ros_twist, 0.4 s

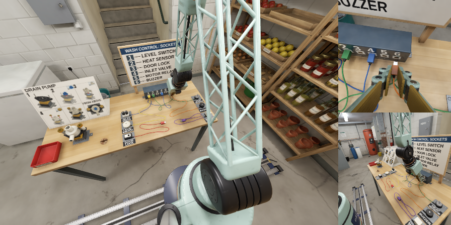R 708 -45 65, 49 0 -87, 0 -100 0, 17. Camera 50 188 745, 56 -18 -81, -30 -95 0

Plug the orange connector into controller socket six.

twist: {linear: {x: 0.024, y: -0.002, z: -0.001}, angular: {x: 0.00, y: 0.00, z: -0.02}}
gripper: {position: 0.000}
